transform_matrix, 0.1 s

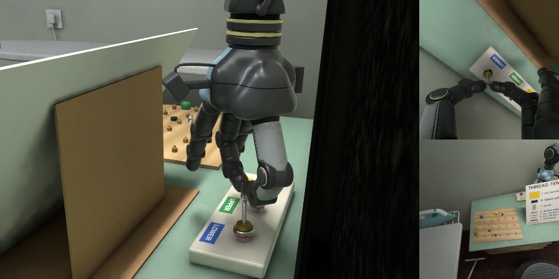R 786 -118 850, 0 -1 -100, -57 82 0, 8, tips 0 -19 158, 30 106 170, 0 12 160, -30 105 170. Camera 843 -566 1077, -21 92 -34, 97 23 2
matrix: -0.822 -0.570 0.000 0.786 -0.570 0.822 -0.006 -0.118 0.003 -0.005 -1.000 0.850; gripper: 0.008; thumb: 0.000 -0.019 0.158; index: 0.030 0.106 0.170; middle: 0.000 0.012 0.160; ring: -0.030 0.105 0.170

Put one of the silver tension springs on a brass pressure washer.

matrix: -0.822 -0.570 0.000 0.786 -0.569 0.822 -0.006 -0.118 0.003 -0.005 -1.000 0.846; gripper: 0.000; thumb: 0.000 -0.017 0.157; middle: 0.000 0.008 0.158; ring: -0.030 0.106 0.170
